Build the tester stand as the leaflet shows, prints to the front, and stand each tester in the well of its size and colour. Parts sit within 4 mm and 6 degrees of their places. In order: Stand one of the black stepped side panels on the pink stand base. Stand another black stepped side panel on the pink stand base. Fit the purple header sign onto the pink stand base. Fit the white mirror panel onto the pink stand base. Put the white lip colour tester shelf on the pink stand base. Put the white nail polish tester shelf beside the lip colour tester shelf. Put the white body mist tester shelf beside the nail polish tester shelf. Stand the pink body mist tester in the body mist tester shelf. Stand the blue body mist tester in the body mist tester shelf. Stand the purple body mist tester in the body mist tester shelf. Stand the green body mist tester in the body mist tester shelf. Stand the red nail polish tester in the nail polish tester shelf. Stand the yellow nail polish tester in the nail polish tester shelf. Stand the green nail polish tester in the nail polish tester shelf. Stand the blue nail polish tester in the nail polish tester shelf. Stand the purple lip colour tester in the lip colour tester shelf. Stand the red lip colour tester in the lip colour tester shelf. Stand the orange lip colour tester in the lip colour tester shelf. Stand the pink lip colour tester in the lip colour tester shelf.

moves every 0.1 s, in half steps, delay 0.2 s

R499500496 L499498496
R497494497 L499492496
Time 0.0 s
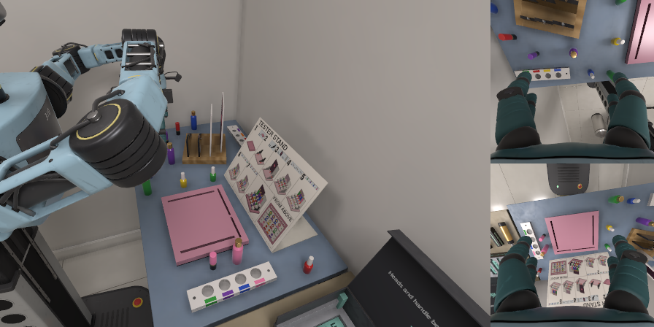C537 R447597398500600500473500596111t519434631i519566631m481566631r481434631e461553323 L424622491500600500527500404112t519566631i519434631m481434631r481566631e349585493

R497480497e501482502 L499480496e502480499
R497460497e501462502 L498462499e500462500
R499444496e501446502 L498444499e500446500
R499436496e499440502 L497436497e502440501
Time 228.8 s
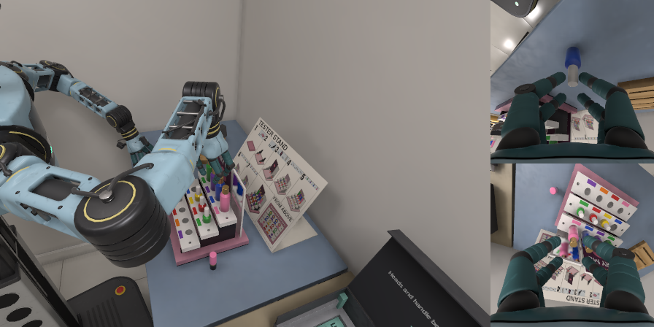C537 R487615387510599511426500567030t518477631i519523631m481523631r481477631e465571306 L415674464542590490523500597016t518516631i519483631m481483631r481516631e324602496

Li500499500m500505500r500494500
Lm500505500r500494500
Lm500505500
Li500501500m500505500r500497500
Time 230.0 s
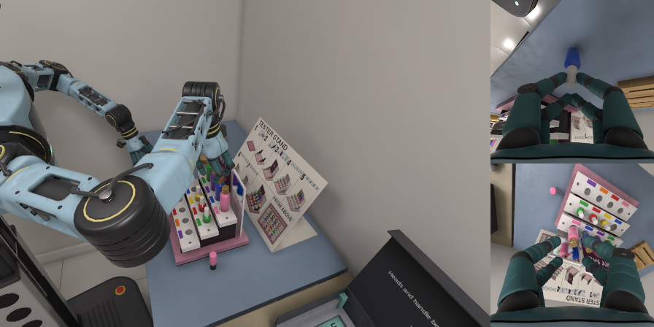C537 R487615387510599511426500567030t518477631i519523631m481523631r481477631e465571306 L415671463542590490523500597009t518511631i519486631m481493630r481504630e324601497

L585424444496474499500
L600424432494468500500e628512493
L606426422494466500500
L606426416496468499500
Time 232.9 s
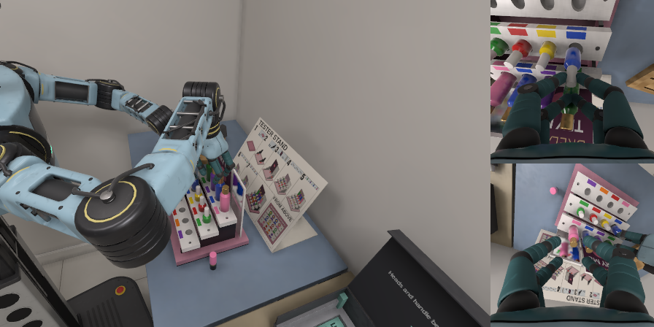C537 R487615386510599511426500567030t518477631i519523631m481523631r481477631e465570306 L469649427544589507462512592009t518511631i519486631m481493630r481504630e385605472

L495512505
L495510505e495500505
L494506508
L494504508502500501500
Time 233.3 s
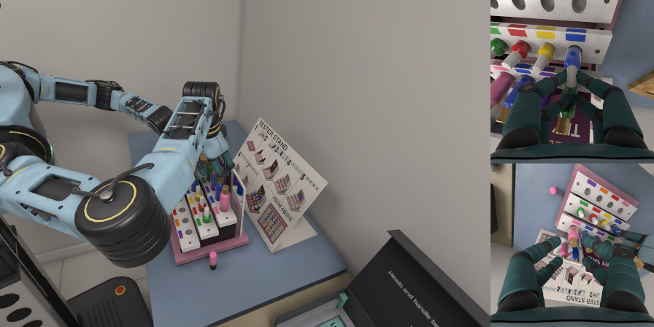C537 R487615387510599511426500567030t518477631i519523631m481523631r481477631e465570306 L469650428545589503462516591009t518511631i519486631m481493630r481504630e383607473

L495504505505500503500
L498506499507500502500
L498508494509500504500
L500510492509498504500
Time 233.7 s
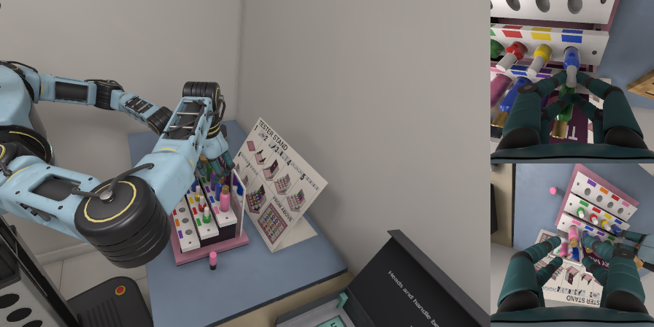C537 R487615386510599511426500567030t518477631i519523631m481523631r481477631e465570306 L468652429544590505462514592009t518511631i519486631m481493630r481504630e384606473

L500510492509498504500
L500510492509500504500
L500508494509500504500
L499504496
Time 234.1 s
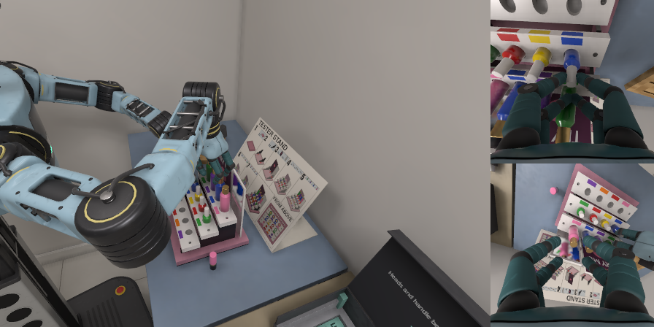C537 R487615386510599511426500567030t518477631i519523631m481523631r481477631e465570306 L469653428542590509461509592009t518511631i519486631m481493630r481504630e385606471

hold
hold
hold
Lt500494498i500510496m500509496r500491496
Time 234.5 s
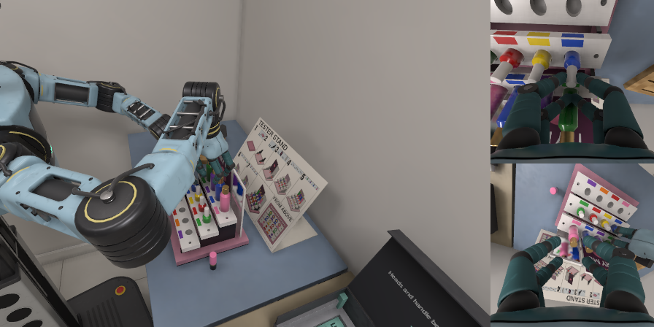C537 R487615386510599511426500567030t518477631i519523631m481523631r481477631e465570306 L469654427541591513461505592009t518511631i519486631m481493630r481504630e387606469

Lt500499500i500501500m500501500r500499500
Lt500502500i500498500m500498500r500502500
Lt500504500i500496500m500496500r500504500
Lt500509500i500492500m500489500r500513500
L496500501t500509500i500491500m500489500r500513500
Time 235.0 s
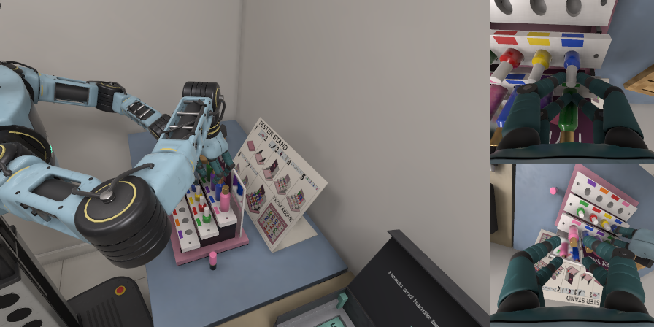C537 R487615386510599511426500567030t518477631i519523631m481523631r481477631e465570306 L469654427541591512461505592013t518513631i519484631m481492631r481506631e387606469

Lt500505500i500495500r500511500
Li500501500r500506500
L496488499r500503500
L491468498i500502500
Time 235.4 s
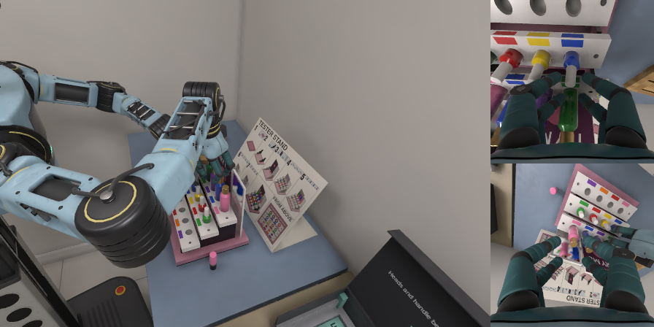C537 R487615386510599511426500567030t518477631i519523631m481523631r481477631e465570306 L469654427541591512461505592028t518521631i519477631m481481631r481518631e387606469

L482450503
L469444515
L454456537
L436478569502500499500
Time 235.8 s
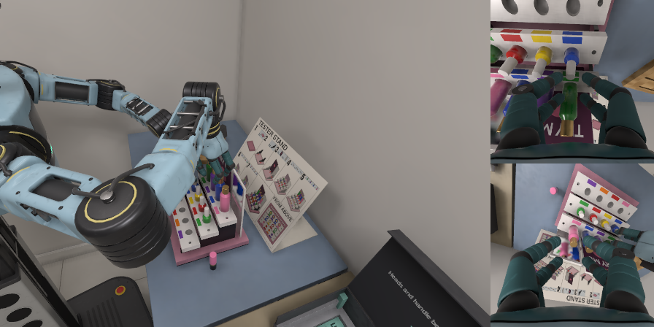C537 R487615386510599511426500567030t518477631i519523631m481523631r481477631e465570306 L467648428541590512461505592026t518521631i519479631m481480631r481520631e386603471

L424500597
L417516617502500501500
L419522629502500501500t500503500i500496500m500495501r500504500e391498579
L424522636e387488572
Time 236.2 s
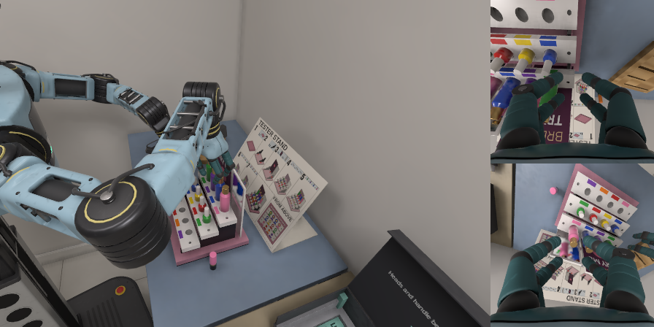C537 R487615386510599511426500567030t518477631i519523631m481523631r481477631e465570306 L458646439542590513461505592026t518521631i519479631m481480631r481520631e379603479

L431522638502500501500m500496500r500504500e385488559
L438522641m500498500e390488546
L443522644502500501500e396484536
L444524645
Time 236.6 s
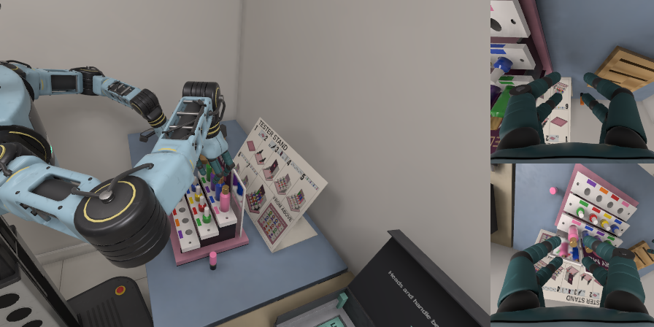C537 R487615386510599511426500567030t518477631i519523631m481523631r481477631e465571306 L446650461541590514462504592032t518524631i519476631m481476631r481524631e360602492

L441522644
L437522643
L433522638502500501500
L428522635
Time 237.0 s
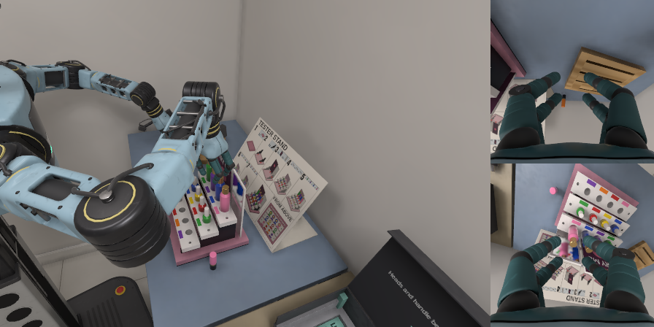C537 R487615387510599511426500567030t518477631i519523631m481523631r481477631e465571306 L435654489541590514462503592032t518524631i519475631m481476631r481525631e338599498

L423522632
L419522629504498499500
L421522623
L429526608
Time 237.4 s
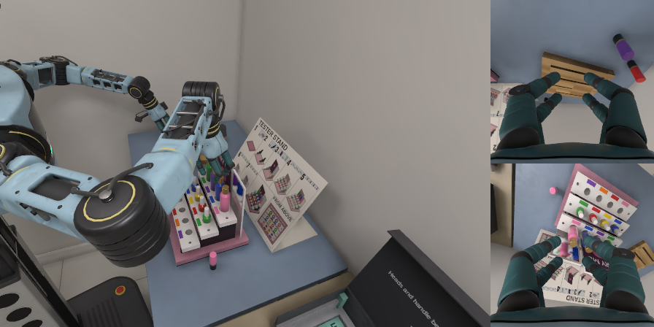C537 R486614387510599511426500567030t518477631i519523631m481523631r481477631e465571306 L425658508540590514462502593032t518524631i519475631m481476631r481525631e328597498

L446528585502500501500
L472534557502500501500
L490530532
hold
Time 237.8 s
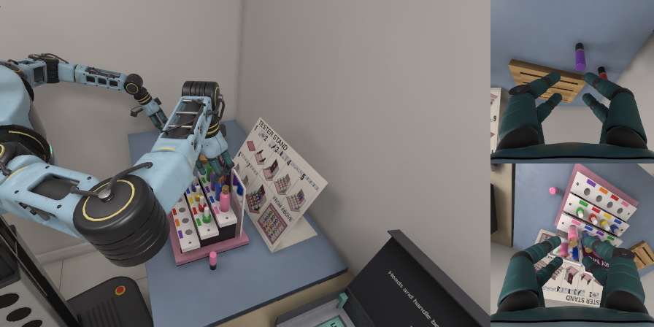C537 R486614387510599511426500567030t518477631i519523631m481523631r481477631e465571306 L413663527541590516462501592032t518524631i519475631m481476631r481525631e319596497

L499508502
hold
hold
hold
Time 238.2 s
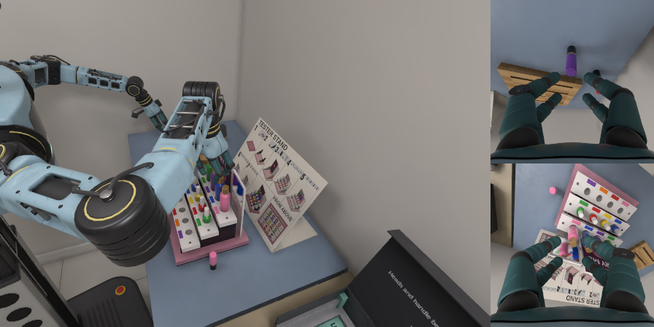C537 R486615387510599511426500567030t518477631i519523631m481523631r481477631e465571306 L413666529540590516462501592032t518524631i519475631m481476631r481525631e320597497

hold
hold
L501498498
hold
L501498496
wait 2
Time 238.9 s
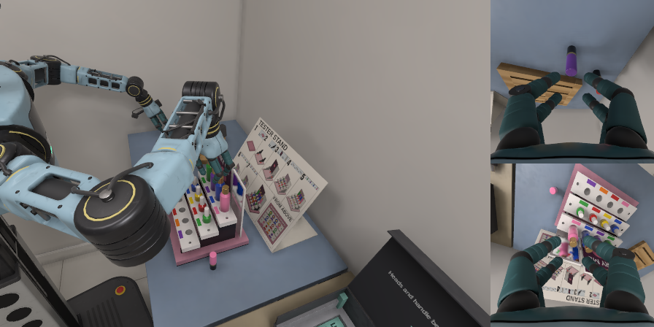C537 R486614387510599511426500567030t518477631i519523631m481523631r481477631e465571306 L414666529540590516462500592032t518524631i519475631m481476631r481525631e320597497

hold
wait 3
L506518500
L515536502
L519548503e533516501
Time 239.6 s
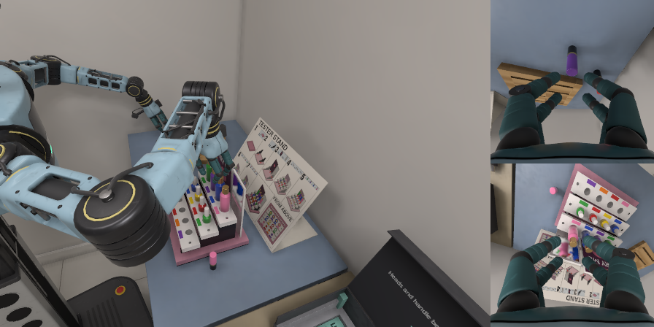C537 R486614387510599511426500567030t518477631i519523631m481523631r481477631e465571306 L414666529540590516462500592032t518524631i519475631m481476631r481525631e320597497

L518544506
L512528505
L504514501
hold
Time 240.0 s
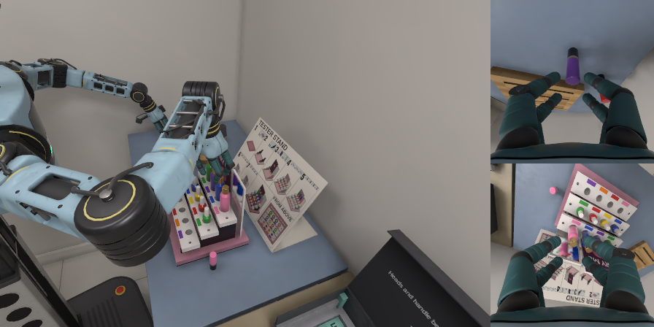C537 R487615387510599511426500567030t518477631i519523631m481523631r481477631e465571306 L417674530540590516462501592032t518524631i519475631m481476631r481525631e326600497

Lt500495500i500506500m500505500r500495500
hold
Lt500495500m500505500r500495500
Lt500495500i500506500m500505500r500495500
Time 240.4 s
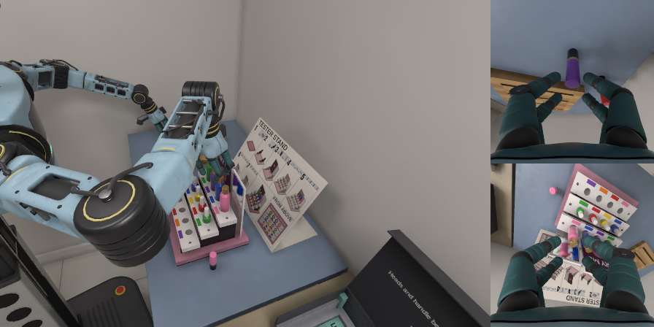C537 R486614387510599511426500567030t518477631i519523631m481523631r481477631e465571306 L417674530540590516462500592026t518521631i519479631m481479631r481522631e326600497

Lt500495500i500506500m500505500r500495500
Lt500495500i500506500m500505500r500495500
Lt500501500i500501500m500505500r500495500
Lt500501500m500505500r500495500
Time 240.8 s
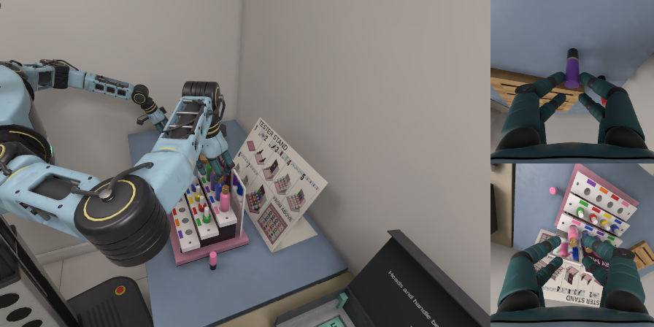C537 R486615387510599511426500567030t518477631i519523631m481523631r481477631e465571306 L417674530540590516462500592018t518517631i519483632m481483631r481517631e326600497

Lm500505500r500495500
Lm500505500r500495500
Lm500505500r500495500
Lm500505500r500495500
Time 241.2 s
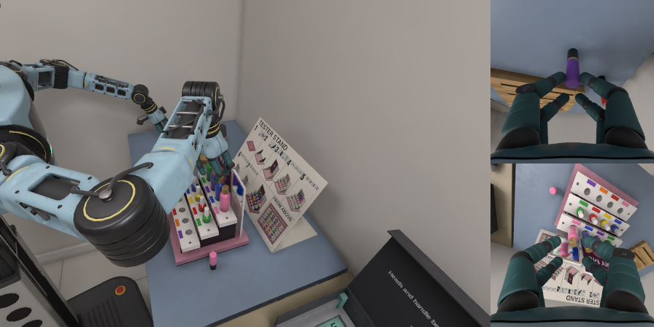C537 R486614387510599511426500567030t518477631i519523631m481523631r481477631e465571306 L417674530540590516462500592019t518518632i519483632m481489631r481512631e326600497

Lm500505500r500495500
Lt500495498i500508497m500505497r500495497
Lt500488495i500518492m500514492r500486492
Lt500483492i500526487m500522486r500478486
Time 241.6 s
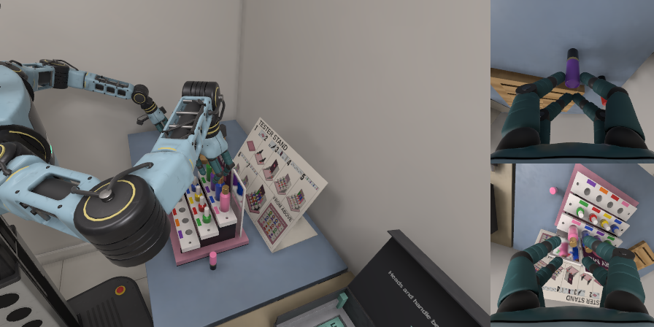C537 R486614387510599511426500567030t518477631i519523631m481523631r481477631e465571306 L417674530540590516462500592019t518518632i519483632m481493631r481507632e326600497

L499496498t500483493i500526487m500522486r500478486
L499480498
L500458494i500526487m500521487
L507434480r500479487
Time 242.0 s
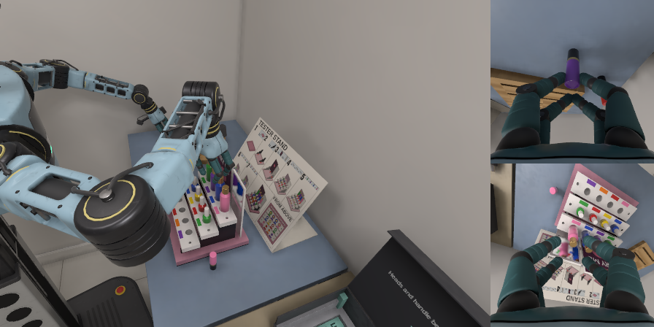C537 R486614387510599511426500567030t518477631i519523631m481523631r481477631e465571306 L418674530540590516462500592014t518516630i519485631m481495630r481505630e326600497

L513418461
L523410440
L528408428
L528416426
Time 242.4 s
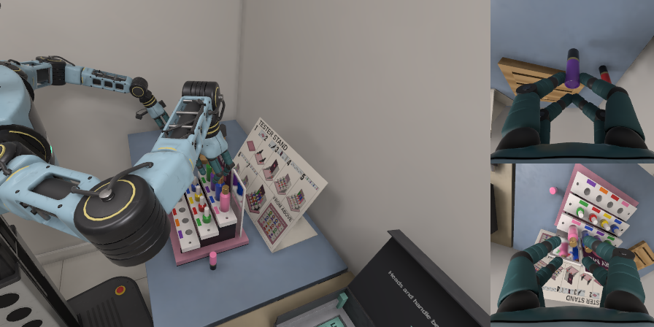C537 R486614387510599511426500567030t518477631i519523631m481523631r481477631e465571306 L420662525541590517462500592014t518516630i519485631m481495630r481505630e324596498

L524426436
L518444450
L513460463
L506476478
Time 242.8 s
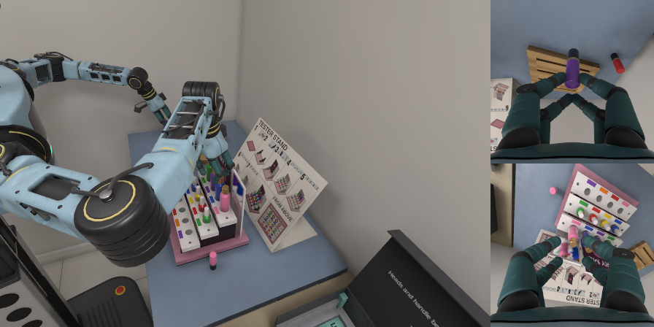C537 R487615387510599511426500567030t518477631i519523631m481523631r481477631e465571306 L424650515541590517461500592014t518516630i519485631m481495630r481505630e325594498

hold
hold
L499498498
hold
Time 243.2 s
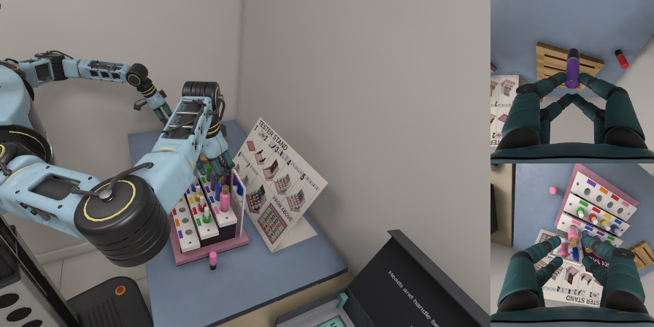C537 R486615387510599511426500567030t518477631i519523631m481523631r481477631e465571306 L425646511540590517462500592014t518516630i519485631m481495630r481505630e326593499

hold
B501501497
B503503487
B505505473
B508508459
B510510448
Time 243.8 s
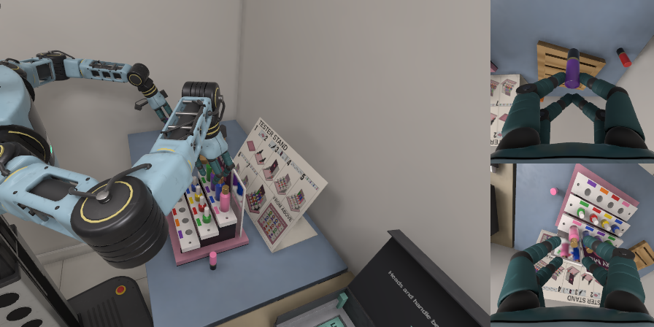C537 R487614384511599511428500569030t518477631i519523631m481523631r481477631e463570303 L429646510541590515464500593014t518516630i519485631m481495630r481505630e332593501

B512512439
B514513432
B515513428
B515513428
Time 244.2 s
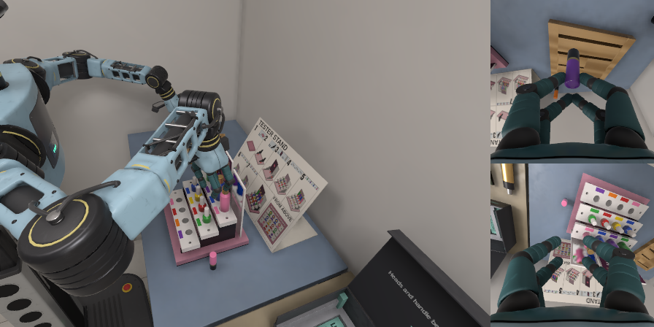C537 R488615371512599509438500578030t518477631i519523631m481523631r481477631e454571295 L449646504543590509478500597014t518516630i519485631m481495630r481505630e349593508

B515513430
B513513435
B511511443
B509509453
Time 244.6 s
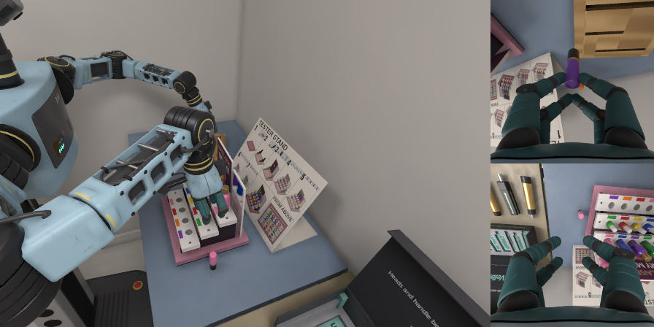C537 R487615351513599506457500590030t518477631i519523631m481523631r481477631e437571284 L477646489544590500499500600014t518516630i519485631m481495630r481505630e381593515

B507507465
B504504479
hold
hold
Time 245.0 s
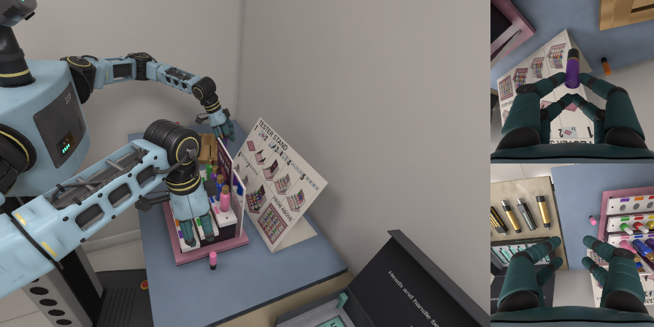C537 R483614337514599504471500596030t518477631i519523631m481523631r481477631e422571279 L494646475543590493515500599014t518516630i519485631m481495630r481505630e404593516

hold
hold
hold
L491480490500498500500
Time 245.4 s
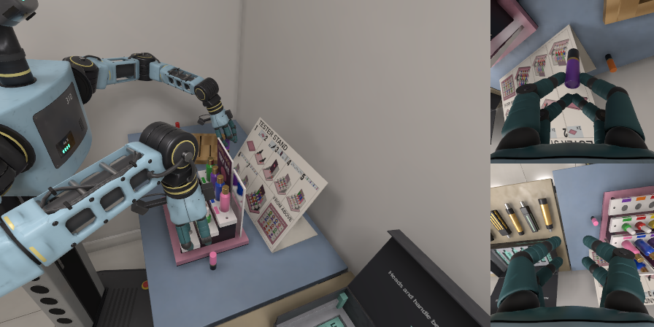C537 R482614336514599504472500596030t518477631i519523631m481523631r481477631e422571279 L495646474543590493515500599014t518516630i519485631m481495630r481505630e404593516

L480458478500496500500
L465426462498492501500
L455404448498488501500
L447390433496486501500
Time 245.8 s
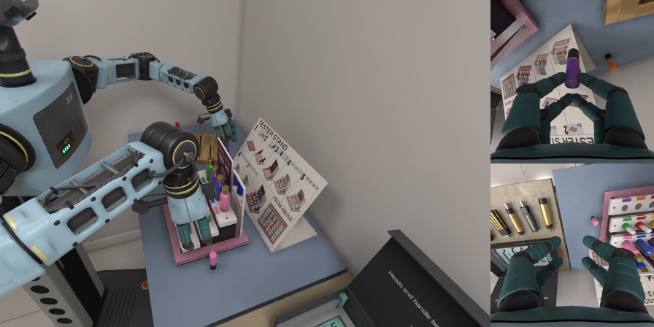C537 R483615337514599504471500596030t518477631i519523631m481523631r481477631e422571279 L494644473543590493514500599014t518516630i519485631m481495630r481505630e404593516

L442388422496484501500
L439394411496480501500
L436404401496478501500
L433420389494474502500e572474458
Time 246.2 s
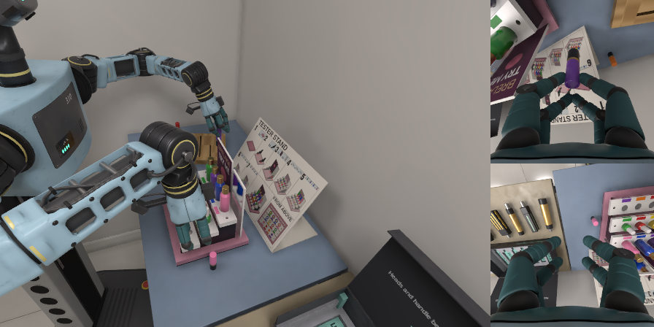C537 R482614336514599504471500596030t518477631i519523631m481523631r481477631e422571279 L485625461544590495505503600014t518516630i519485631m481495630r481505630e406588515

L435440379494472500500e583472445
L438468369494468500500
L443494364492468500500
L453526361492470500500e595498400
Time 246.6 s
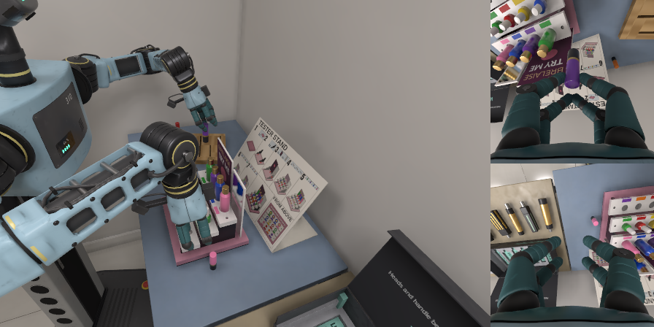C537 R482614336514599504471500596030t518477631i519523631m481523631r481477631e422570279 L476613446544590499492505600014t518516630i519485631m481495630r481505630e415585510

L464548365494474500500e587492392
L477572374496478499500e573502392
L485586382496482499500
L493598390496486499500
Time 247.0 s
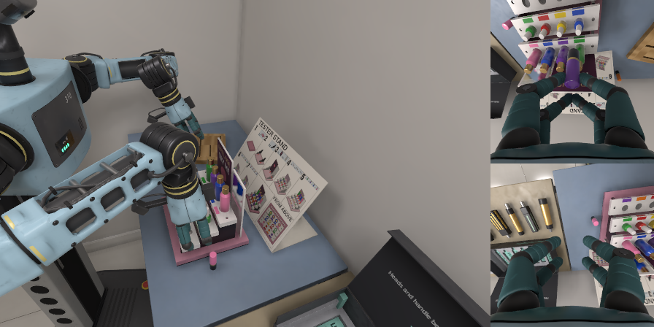C537 R482615336514599504472500596030t518477631i519523631m481523631r481477631e422571279 L468617420544590504473509596014t518516630i519485631m481495630r481505630e435583489

L499608397496490499500
L505612403495492497500
L509616411495494497500
L510608427
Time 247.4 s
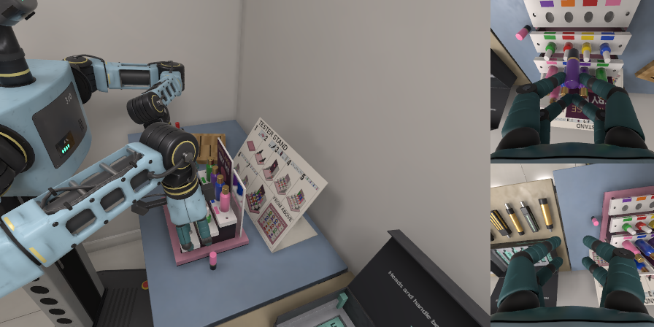C537 R482615336514599504472500596030t518477631i519523631m481523631r481477631e422570279 L467631403544590507465510593014t518516630i519485631m481495630r481505630e441588476

L507598442498498499500
L503578464
L501558481
L499536496
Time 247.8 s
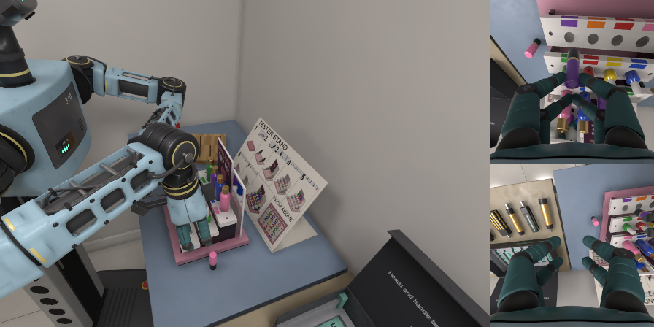C537 R483615336514599504472500596030t518477631i519523631m481523631r481477631e422570279 L469649390544589508462511592014t518516630i519485631m481495630r481505630e442597462

hold
hold
L499500502
hold
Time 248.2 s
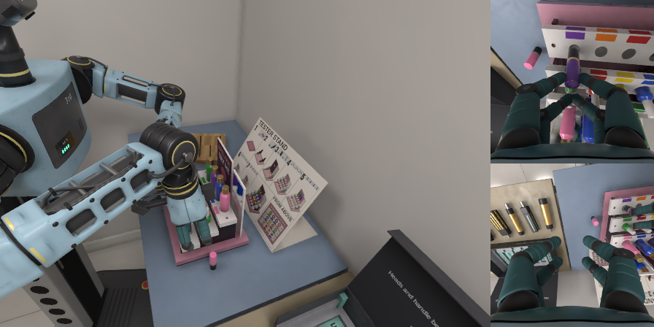C537 R482615336514599504471500596030t518477631i519523631m481523631r481477631e422570279 L469657387544589507462511592014t518516630i519485631m481495630r481505630e442601459

Lt500485494i500527486
hold
hold
L497498505
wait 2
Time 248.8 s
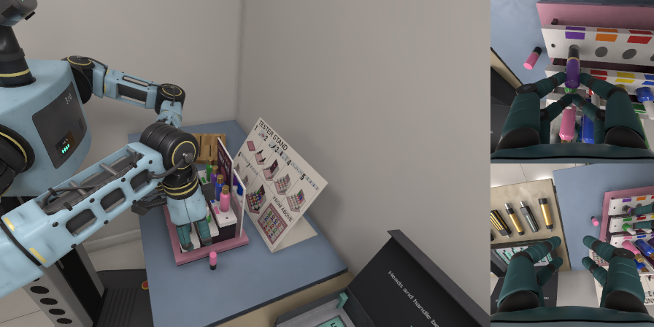C537 R482615336514599504471500596030t518477631i519523631m481523631r481477631e422570279 L469657387544589507462512592014t518516630i519485631m481495630r481505630e442601460

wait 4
L498502501498498499500
L498506499493498498500
L498510499e500502506
L496512501e499502504
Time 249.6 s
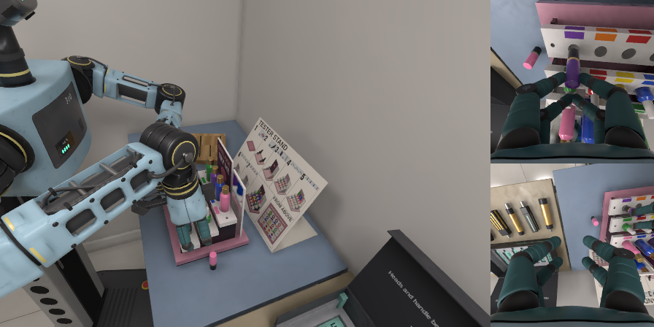C537 R482615336514599504471500596030t518477631i519523631m481523631r481477631e422570279 L469657387545589507462512591014t518516630i519485631m481495630r481505630e442601460

L497512503498500499500e499502504
L496508507
L494506510
L494504510502500501500
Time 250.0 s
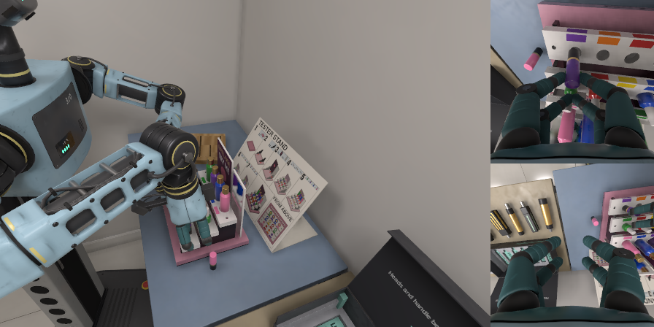C537 R482615336514599504471500596030t518477631i519523631m481523631r481477631e422570279 L469659387545589505461515591014t518516630i519485631m481495630r481505630e442601461

L495506503505500503500
L498508499507500504500
L500508494509500504500
L502508493511500503500
